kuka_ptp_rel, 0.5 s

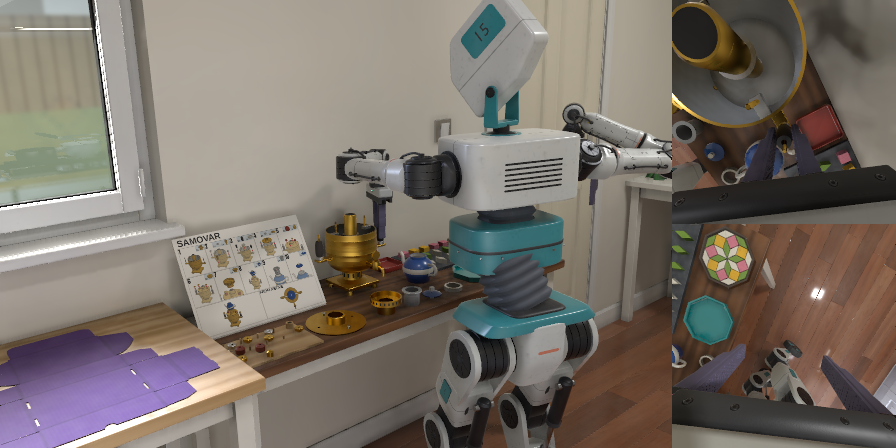R joints 135 100 -102 143 -67 115 -73, 220 -360 299, 0 0 -100, -85 -53 0, 128. L joints 88 16 -93 59 90 -86 -51, 585 115 161, 0 0 -100, 100 -7 0, 26. Torso joints 357. Base. Camera -1276 957 730, 91 -33 -25, -35 -93 -4

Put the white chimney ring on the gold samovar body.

L: PTP_REL {A1 0.03, A2 -0.02, A3 -0.05, A4 0.27, A5 -0.15, A6 -0.03, A7 0.31}
L: GRIP(67.9)
